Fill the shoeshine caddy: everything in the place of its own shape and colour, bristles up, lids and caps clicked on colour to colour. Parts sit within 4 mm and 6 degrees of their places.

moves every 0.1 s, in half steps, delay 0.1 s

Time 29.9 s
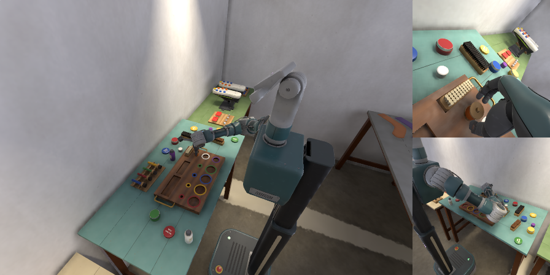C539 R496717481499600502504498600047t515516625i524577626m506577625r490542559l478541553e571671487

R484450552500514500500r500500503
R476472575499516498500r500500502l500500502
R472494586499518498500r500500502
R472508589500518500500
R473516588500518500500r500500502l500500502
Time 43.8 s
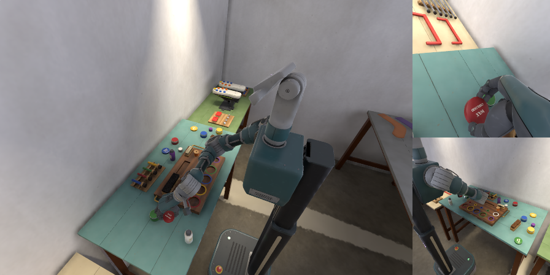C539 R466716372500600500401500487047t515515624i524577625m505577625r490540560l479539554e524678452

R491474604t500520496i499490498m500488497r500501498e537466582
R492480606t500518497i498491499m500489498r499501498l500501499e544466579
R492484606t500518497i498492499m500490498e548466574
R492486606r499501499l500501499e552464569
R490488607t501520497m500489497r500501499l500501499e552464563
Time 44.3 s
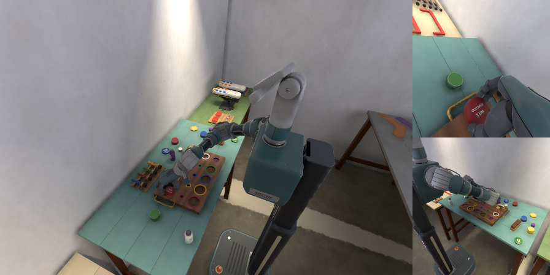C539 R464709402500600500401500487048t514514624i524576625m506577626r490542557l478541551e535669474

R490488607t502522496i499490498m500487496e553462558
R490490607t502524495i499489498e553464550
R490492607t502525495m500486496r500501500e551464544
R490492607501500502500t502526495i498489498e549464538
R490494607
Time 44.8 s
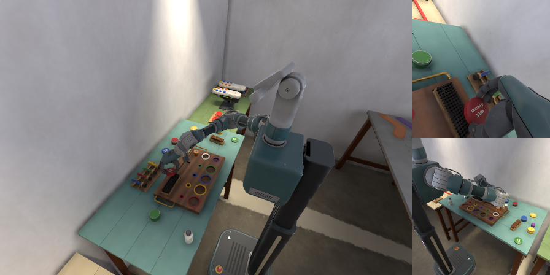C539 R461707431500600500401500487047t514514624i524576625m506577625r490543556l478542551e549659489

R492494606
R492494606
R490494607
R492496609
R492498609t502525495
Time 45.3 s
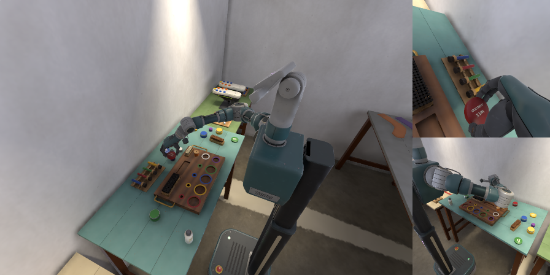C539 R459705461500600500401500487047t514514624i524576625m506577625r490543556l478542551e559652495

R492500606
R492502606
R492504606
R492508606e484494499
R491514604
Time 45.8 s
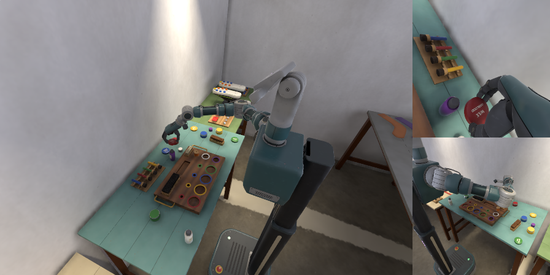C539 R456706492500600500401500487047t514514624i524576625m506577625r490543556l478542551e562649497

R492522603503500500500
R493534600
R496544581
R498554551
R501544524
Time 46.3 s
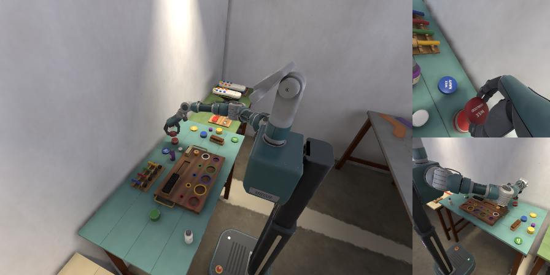C539 R453713519500600500401500487047t514514624i524576625m506577625r490543556l478542551e552651493

R502520506
hold
R503498498
hold
hold
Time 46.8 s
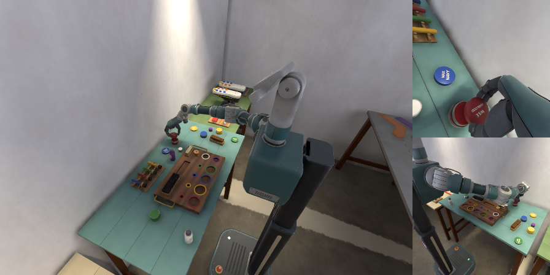C539 R453719523500600501401500487047t514514624i524576625m506577625r490543556l478542551e548654491

hold
hold
R501494494
hold
hold
hold
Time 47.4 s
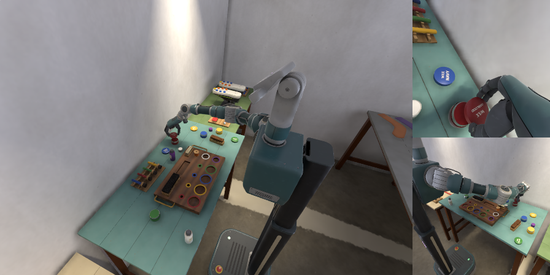C539 R453719523500600501401500487047t514514624i524576625m506577625r490543556l478542551e548654491

R510510483
R516520471
R513522478502500499500
R506516491
R500514497
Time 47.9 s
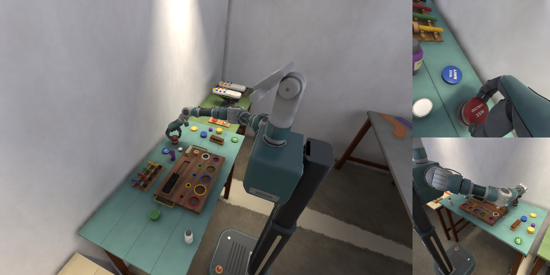C539 R455723519500600501401501487047t514514624i524576625m506577625r490543556l478542551e552655492

R500512497t503525495
R502512496
R503510498
R503506498
hold
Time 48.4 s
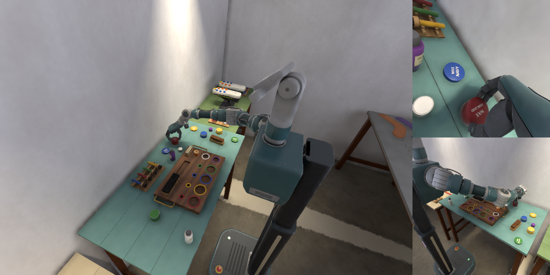C539 R455727519500600501401501487047t515514624i524576625m506577625r490543556l478542551e551657490

hold
R504508495t503538489i498482496m500480494l500500501
R506518495t505551480i498475493m499474490
R510528493t505552479i497474493m499473490
R511536492t506553478i497473493m499472489
R512538493t506552478i497472492l501500500
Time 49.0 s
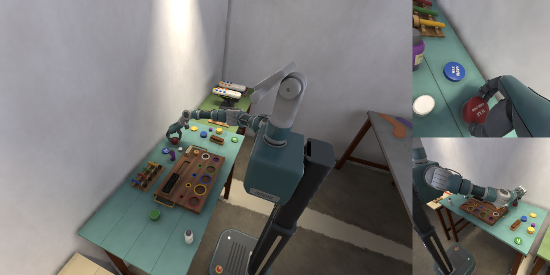C539 R455728519499600502401499487046t515516624i524576625m505576625r490543556l478542551e550658490

R511536494
hold
R510526493
R505508496
R499488498e496486505
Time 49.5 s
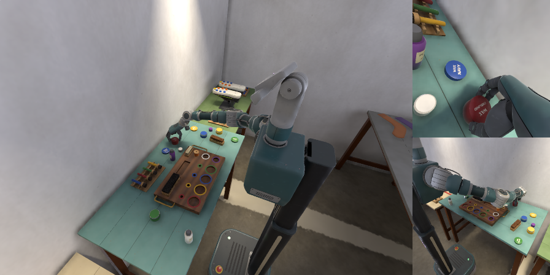C539 R456729519499600502401499488045t515516624i526576625m503576625r490543556l478542551e550659489

R499472498
R500460497
R504470495t504546483i495477494m502476492r500500499l500500499
R502486496t503538488i496481496m502480494
Rt503541486i496479495m502478493
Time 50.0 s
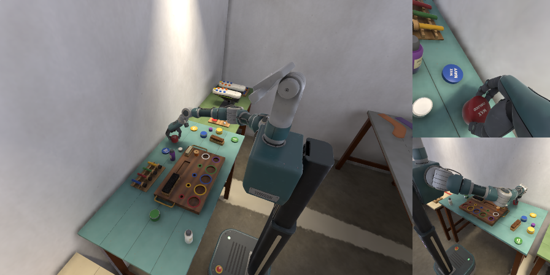C539 R455724519500600502401501487045t515516624i526576625m504576625r490543556l478542551e552655492

Rt504545483i496476494m501475491
Rt505550480i496474493m501473490
Rt505552478i496472492m501471489
R504486495500498500500t504547482i496475493m501474490
R504466489500496500500t504543485i496478494m501476492
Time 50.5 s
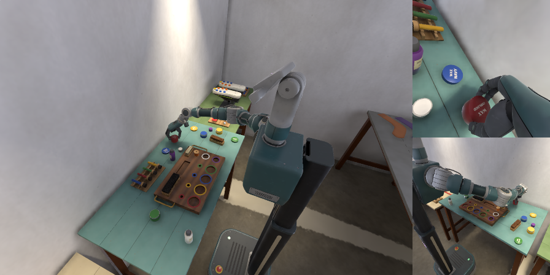C539 R455724519500600501401501487045t515516624i526576625m505577625r490543555l478542550e551655492

R508444474500492500500t504540487i495480495m500477492
R517432452500486500500t504538488i496481495m500478493
R524434429500482500500t504536489i496482496m500479493l500500501
R530444413500480500500t504535490m501480494
R532458403500480500500i496483496e544480515
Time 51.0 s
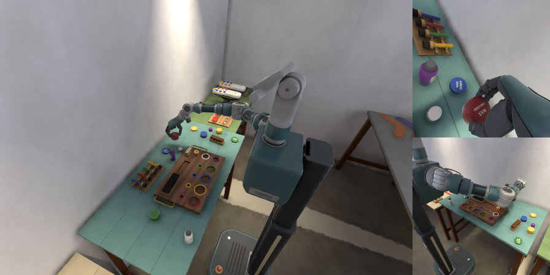C539 R458710510500600501403501477046t515516624i526576625m504577625r490543555l478542550e560650496

R533470398500480500500t503534491m501481494e537480512
R534478395499480498500e530490507
R535484394497480500500t502534491e524494505
R536488395497482500500i498484497m501482495e522498503
R536492395500482500500t502534491e516502501
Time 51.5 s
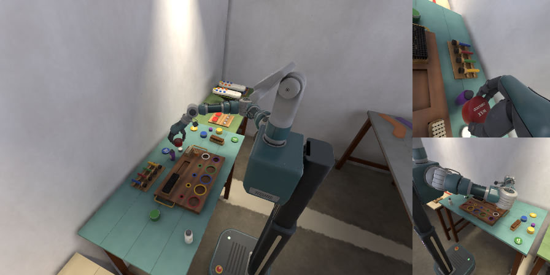C539 R467703483500600501409501460046t516515624i525576625m504576625r490543555l478542551e570646499

R535496394500480500500e507504500
R535498394499480498500e502504499
R535500394499480498500
R537500392499480498500
R537502392499480498500
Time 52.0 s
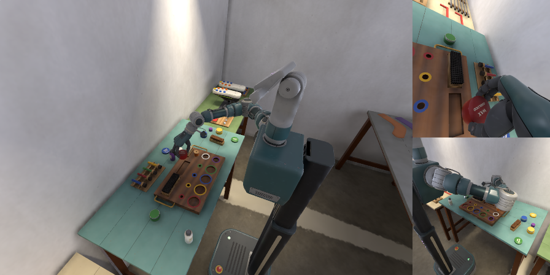C539 R477702455500600501417501444046t516515624i526576625m504576626r490543555l478542551e571647499

R536504395498482501500
R535506394498482501500
R535508394500480500500
R535510394499480498500
R535512396499480498500
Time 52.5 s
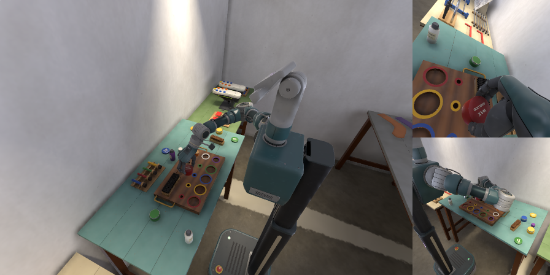C539 R486703426500600501429500430046t516515624i526576625m504576626r490543555l478542551e565653496

R536520398500480500500e456532475
R536528398500480500500
R530536413500482500500
R520544437500486500500
R514538465500492500500
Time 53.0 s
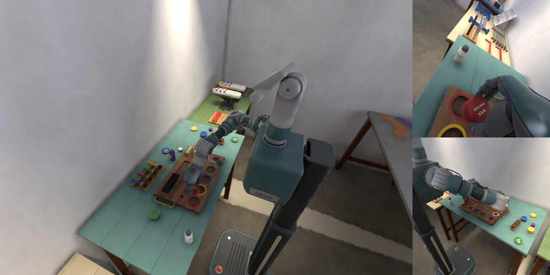C539 R495710400500600501443501418046t516515624i526576625m504576626r490543555l478542551e554664488

R506518485498496501500
hold
hold
hold
hold
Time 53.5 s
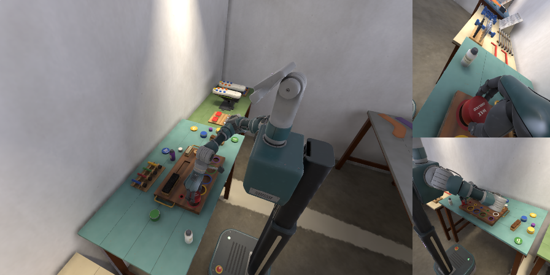C539 R497715396500600500446500416046t516515624i526576625m504576626r490543555l478542551e553667486

hold
R500502500
hold
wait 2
R496514495502500503500
R492528493505500506500
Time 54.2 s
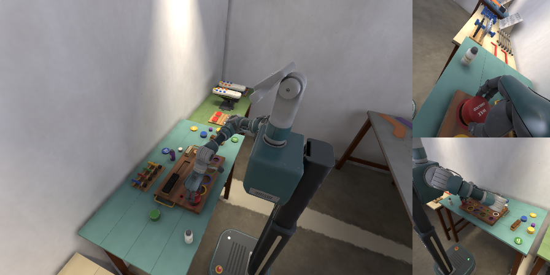C539 R497715396500600500446500416046t516515624i526576625m504576626r490543555l478542551e553667486

R495528494
R499520496
R500514497t501533492i497485497m501482494
R500514497
R502516499
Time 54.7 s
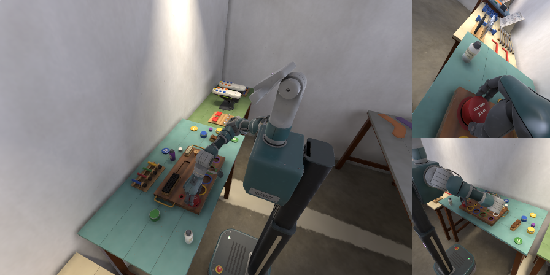C539 R495721395497600502446500416046t516515624i526576625m504576626r490543555l478542551e553670484

R502516499
hold
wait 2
R500500497t501517497i499492499m501490497
Rt500499500i500499500m500499500
Ri500501500m500501500
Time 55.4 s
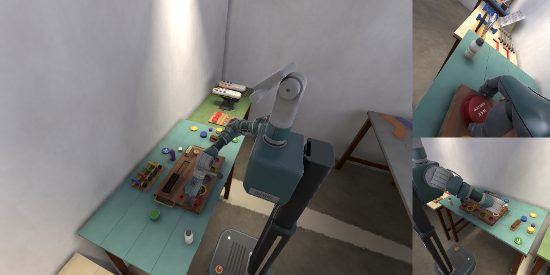C539 R495724396497600502446500416046t515515624i526576625m504576626r490543555l478542551e554671483

R502498496500498500500t500499500i500502500m500502500
Rt500499500i500503500m500502500
R500496497t500498500i500503500m500503500
R500478497t500493500i499508500m501508500r500498504l501498502
R498456501500502500500t500491500i498511500m501511500r500499503l500499503
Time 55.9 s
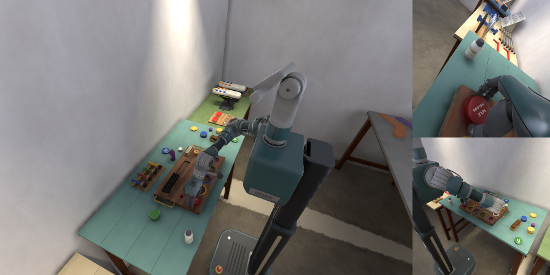C539 R495724395497600502447500415053t515512625i526579625m504579626r490543555l478542551e554671483

R488442524500506500500t500493500m502508500r500498507l501498506
R474438549500512500500t500497500i499504500r500499504l500500504
R461448572500516500500i499501500
R454462585499518498500r500500502l500500502
R448476591499518498500t500501500r500500502
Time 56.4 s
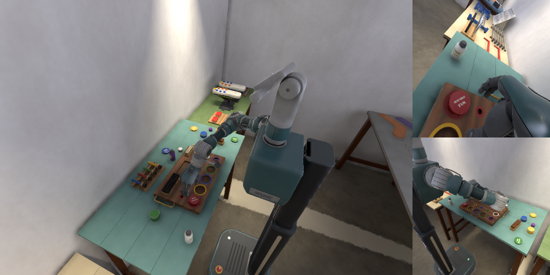C539 R490710405497600502440499420071t515503625i524589626m506589626r490541562l478540557e555663489

R448482594500518500500r500500502
R450486593502518499500r500500502l501500501
R450490593502518499500r500500502l501500501
R448494594500518500500e508476511
R448494594500518500500
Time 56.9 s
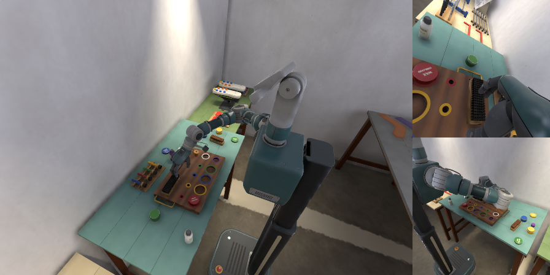C539 R476706431499600502428500431070t515504625i524590626m506589626r490541565l479540559e560654495

R450496593500518500500
R450498593500516500500
R450500593500516500500
R450504593502518499500
R450510593502518499500
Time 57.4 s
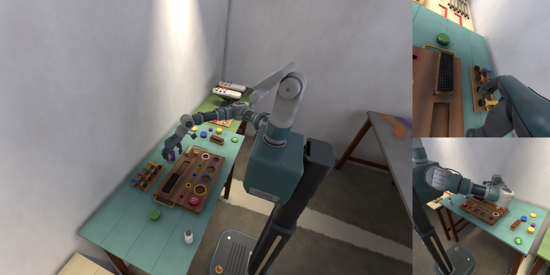C539 R462705458499600501417500444070t515504625i524590626m506589626r490541566l479540559e559651495

R450514593500518500500
R451522592500518500500
R453532588500518500500
R456548578502518499500
R463564568503518500500e450518470
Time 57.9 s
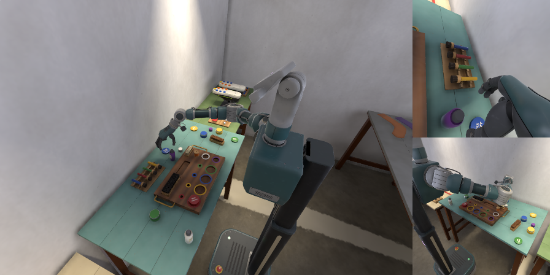C539 R448710483501600500409501458070t515504625i524590626m506589626r490541566l479540559e550653492

R475570544503516500500e460520470
R490562523503512500500
R498538504501506502500
R502512499
hold
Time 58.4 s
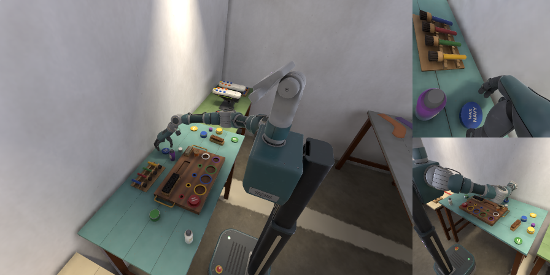C539 R442726495501600500405501469070t515504625i524590626m506589626r490541566l479540559e541658485

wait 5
R502498496
hold
hold
R506512501
R508524501
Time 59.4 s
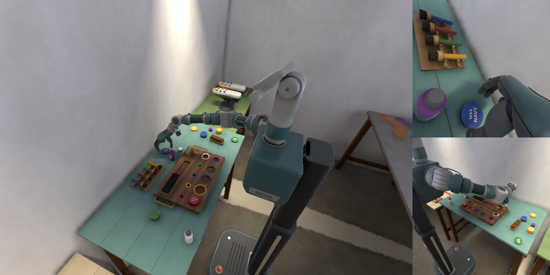C539 R442726495501600501405501470070t515504625i524590626m506589626r490541566l479540559e541658485

R507528500
R503524498
hold
R502502496
hold
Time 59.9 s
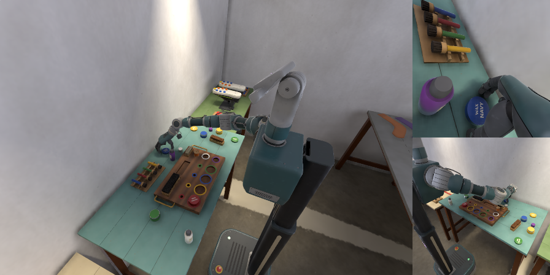C539 R443732495501600500405501469070t515504625i524590626m506589626r490541566l479540559e541661483

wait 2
Rt500502500i500498500m500497500
Rt500508500i500492500m500492500
Rt500511500i500489500m500488500
Rt500511500i500489500m500489500
Rt500503500i500495500m500494500
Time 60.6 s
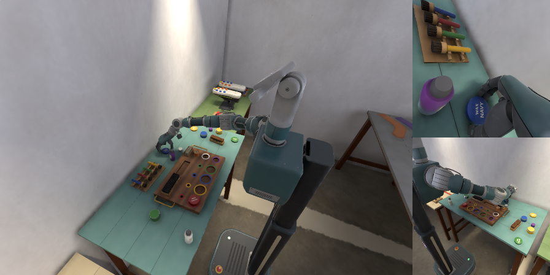C539 R443732495501600501405501469053t515512625i524581626m506580626r490541566l479540559e541661483

Rt500499500i500499500m500499499
Rt501510499i500496499m500494498r500500499
Rt501522496i499490498m500490497r500500497l500500497
R500496497t502530494i499487498m500486497
R500480497t502528494m500486496r500500497
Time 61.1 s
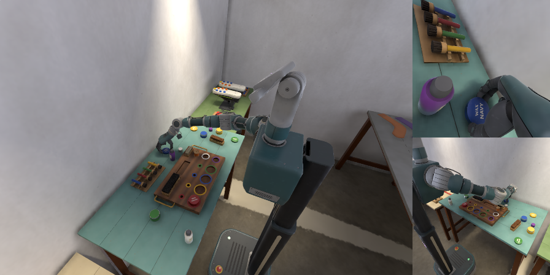C539 R443732495501600501405501469048t515514624i524577625m506578625r490541564l479540558e541661483

R506464501t502529494i499485498m500483496r500500497l501501498
R529458518t502529493l501501498
R555464536i498485497r500500497l501501498
R571472552500502500500t502528494i498487498m499485496l500500498
R576480555t502524495i498489498m499487496r500501497l500500498e564482532
